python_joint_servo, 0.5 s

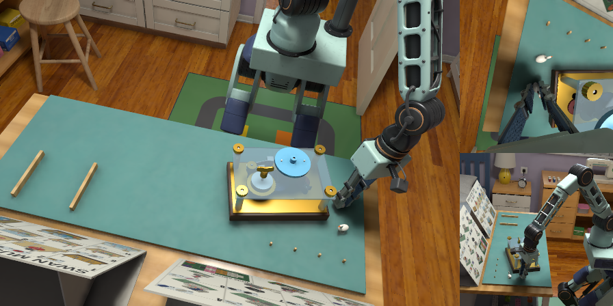R joints -30 35 2 107 -21 39 16, 468 205 42, 12 -17 -98, 52 -83 21, 15. Torso joints 280. Base. Camera 980 -31 772, -61 -7 -79, -22 97 9
arm.servo_j([-0.532, 0.612, 0.032, 1.867, -0.362, 0.687, 0.283])
arm.gripper.move(0.015)
torso.move(0.280)
base.move(0.000, 0.000, 0.000)

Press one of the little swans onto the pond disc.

arm.servo_j([-0.524, 0.569, 0.043, 1.861, -0.349, 0.734, 0.263])
arm.gripper.move(0.000)
